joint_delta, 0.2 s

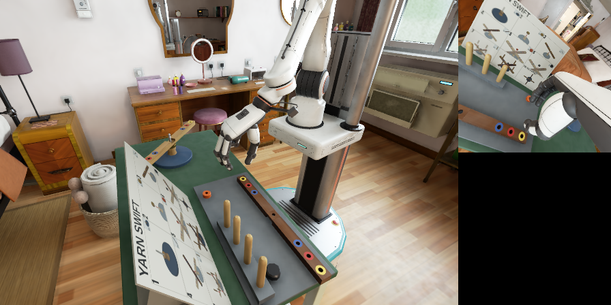R joints -21 -1 139 -72 28 85, 507 102 145, 0 -3 -100, 97 -24 1, 47, tips 21 32 176, 33 100 178, 9 100 178, -14 57 94, -31 55 84. Torso joints 539. Base. Camera 882 619 577, -47 -71 -53, -84 55 0

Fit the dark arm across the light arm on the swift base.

R438531503432485605500t500500500i500500500r500500500l500500500 B500500500
